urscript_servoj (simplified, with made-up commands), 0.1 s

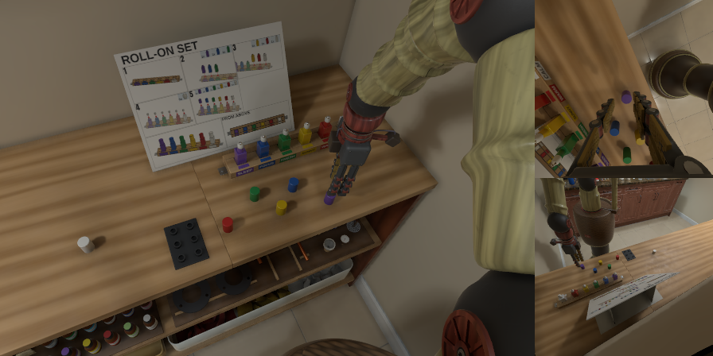R joints -14 16 39 92 1 33 -96, 547 136 83, 0 1 -100, -94 -34 0, 38. Torso joints 302. Base. Camera 11 172 796, 55 14 -82, 33 -94 6
servoj([-0.2526, 0.2768, 0.6731, 1.6065, 0.0111, 0.5807, -1.6737])
rq_move(181)
set_torso([0.302])
set_base([0.000, 0.000, 0.0000])

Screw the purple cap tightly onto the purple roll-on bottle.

servoj([-0.2547, 0.2855, 0.6920, 1.6148, 0.0102, 0.5460, -1.7496])
set_base([0.000, 0.000, 0.0001])
